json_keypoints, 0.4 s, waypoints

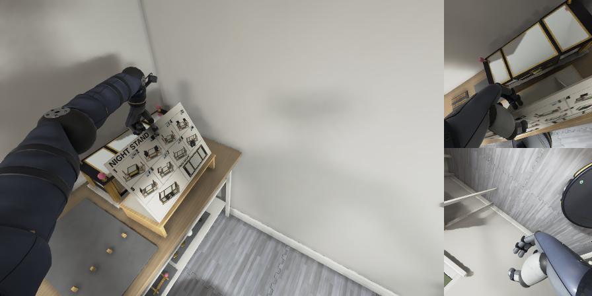R 57 -383 138, 90 -44 4, -2 -13 -99, 30, tips 15 24 125, 24 69 125, 6 69 126, -10 40 66, -21 39 60. L 655 427 336, -13 -51 -85, -2 -86 52, 31, tips 15 -23 125, 24 -69 125, 7 -69 125, -10 -41 63, -21 -39 58. Base. Head 13 44. Camera 130 19 839, 70 17 -69, 23 -97 0
{"right": {"points": [-50.8, -329.9, 133.3, 57.2, -379.6, 163.2, 56.2, -386.2, 113.2], "thumb": [14.8, 24.0, 124.6], "index": [24.1, 69.4, 124.9], "middle": [6.2, 69.4, 125.5], "ring": [-9.7, 40.1, 66.1], "little": [-21.1, 38.8, 59.6]}, "left": {"points": [670.3, 487.7, 437.7, 654.5, 404.9, 348.6, 655.8, 448.2, 322.6], "thumb": [14.9, -23.4, 124.5], "index": [24.3, -69.0, 124.9], "middle": [6.6, -68.9, 125.5], "ring": [-9.9, -41.1, 63.0], "little": [-21.2, -39.0, 58.5]}, "base": [0.0, 0.0, 0.000], "head": [0.235, 0.762]}

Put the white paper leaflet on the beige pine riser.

{"right": {"points": [-50.8, -330.0, 132.8, 57.2, -379.5, 163.2, 56.4, -386.2, 113.1], "thumb": [14.7, 23.5, 124.4], "middle": [5.5, 69.2, 125.1], "ring": [-9.7, 40.2, 65.2], "little": [-20.9, 38.8, 59.6]}, "left": {"points": [674.6, 504.7, 466.2, 658.9, 421.9, 377.1, 660.2, 465.1, 351.1], "thumb": [14.7, -23.6, 124.2], "index": [24.2, -69.2, 124.8], "middle": [6.6, -69.0, 125.5], "ring": [-9.9, -41.1, 65.3], "little": [-20.8, -38.9, 59.2]}, "base": [0.0, 0.0, -0.001], "head": [0.233, 0.762]}
